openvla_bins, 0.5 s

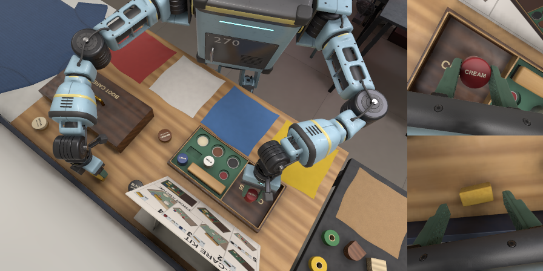R -390 119 911, -7 41 91, 87 47 -15, 78. L 163 202 864, -16 68 71, -94 -32 9, 40. Base. Camera 969, 6 -42 -91

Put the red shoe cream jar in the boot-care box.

128 128 128 128 128 128 180 73 75 157 128 128 128 83 128 128 128
